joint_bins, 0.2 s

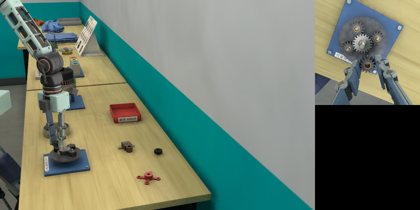R joints 26 23 8 120 -6 37 -78, 419 -136 889, 0 0 -100, 90 -43 0, 30. Torso joints 335. Base. Camera 921 -1327 1486, -11 93 -35, 99 12 1

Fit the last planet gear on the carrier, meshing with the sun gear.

128 131 127 128 127 125 128 31 128 128 128 128
